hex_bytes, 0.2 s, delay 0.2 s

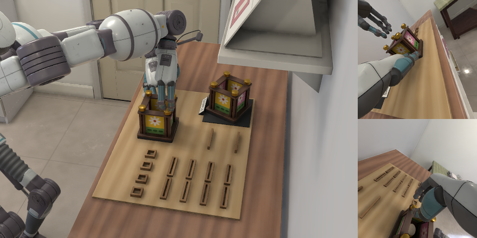R -30 943 1277, 0 100 -4, -20 -4 -98, 29, tips 21 33 153, 34 83 155, 9 83 155. L -73 1107 1503, 18 98 -2, -20 6 98, 34, tips 73 -128 92, 39 -176 121, 6 -188 128. Base. Camera 1114, 0 62 78, 100 0 0

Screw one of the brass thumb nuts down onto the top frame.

8397507E182281A3D4C168008008008008008008008008008167FA85E800800800BEA8008008007F07FF8007FF7EB7FA800800800
